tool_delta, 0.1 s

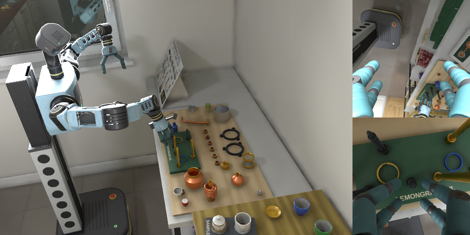R -112 1039 1306, 34 94 -7, -2 -6 -100, 30, tips 19 -23 131, 19 23 131, -19 23 131, -19 -23 131. L -421 852 1743, 13 94 -32, 93 0 38, 99, tips 19 58 131, 19 -57 131, -19 -57 131, -19 57 131. Base. Camera 1110, -4 57 82, 100 8 0

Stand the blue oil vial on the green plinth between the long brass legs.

R505501486500500500499t500500500i500500500m500499500r500500500 L500500500500500500501t500500500i500500500m500500500r500500500
